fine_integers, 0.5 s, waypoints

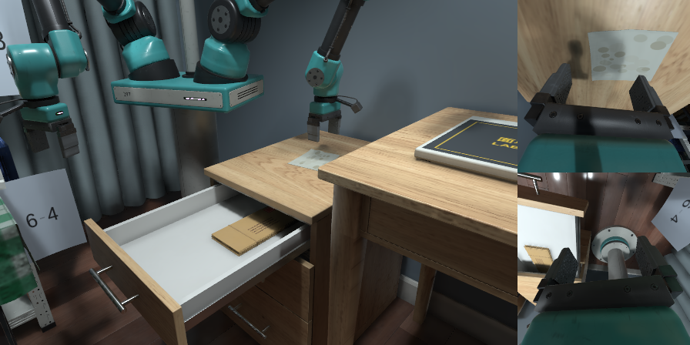R 585 20 751, 0 0 -100, 0 -100 0, 94. L 38 517 675, 0 0 -100, 93 -37 0, 94. Camera 1087 784 1011, -83 -39 -40, -42 91 -3
58543,1975,75114,31416,0,0,9400,3756,51739,67548,25941,17648,18,9400

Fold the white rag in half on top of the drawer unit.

58542,1969,75117,31414,0,-3,9400,3026,51719,64625,24541,19552,13,3551
